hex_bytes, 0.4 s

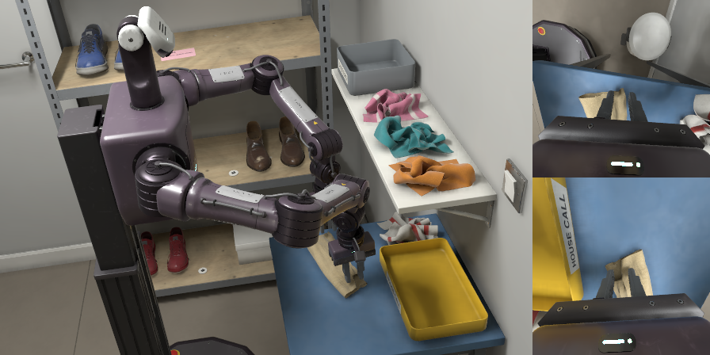R 126 1169 1203, 5 100 1, -97 5 -24, 25. L 74 1175 1417, 0 100 0, 98 0 19, 26. Base. Camera 1207, -5 57 82, 100 9 0

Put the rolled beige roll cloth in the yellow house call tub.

8B785B6AA8047FB7E274A85B71668B8067FD74473F800800800
